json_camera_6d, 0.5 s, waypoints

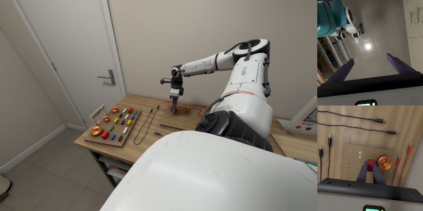R 104 27 719, 0 82 58, 30 -55 78, 19. L -324 346 -123, 0 82 57, -43 51 -74, 128. Base. Head -64 35. Camera 1357, 0 -82 -57
{"right": {"position": [0.104, 0.027, 0.719], "rotation": [-0.955, -0.171, 0.242, 0.296, -0.550, 0.781], "gripper": 0.019}, "left": {"position": [-0.324, 0.346, -0.123], "rotation": [0.901, 0.248, -0.357, -0.435, 0.514, -0.739], "gripper": 0.128}, "base": [0.000, 0.000, 0.000], "head": [-1.121, 0.607]}

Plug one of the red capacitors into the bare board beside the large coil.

{"right": {"position": [0.085, 0.032, 0.726], "rotation": [-0.955, -0.171, 0.241, 0.296, -0.550, 0.781], "gripper": 0.000}, "left": {"position": [-0.324, 0.346, -0.123], "rotation": [0.900, 0.248, -0.357, -0.435, 0.514, -0.739], "gripper": 0.128}, "base": [0.000, 0.000, 0.000], "head": [-1.119, 0.607]}
